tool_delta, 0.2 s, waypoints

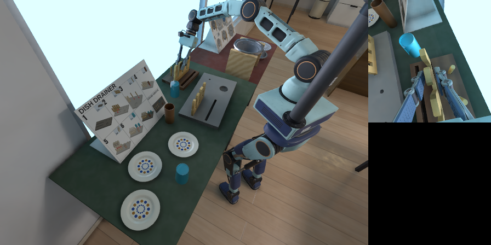R 7 682 1030, -29 83 -47, -86 0 52, 27. Base. Camera 796, 3 77 64, 100 -4 0

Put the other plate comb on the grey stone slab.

R500500500500500500473
